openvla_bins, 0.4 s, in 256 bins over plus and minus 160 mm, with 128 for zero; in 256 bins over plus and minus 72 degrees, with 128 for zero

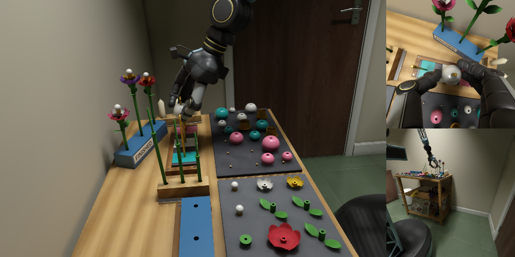R -27 -58 812, -43 79 44, -16 -55 82, 42, tips 0 -32 176, 30 23 177, 0 34 179, -30 103 173. Base. Camera 1252, -10 -88 -46

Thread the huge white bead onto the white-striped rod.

133 175 152 128 128 128 46 128 126 128 128 129 128 128 130 128 128 128 128 128 128 128
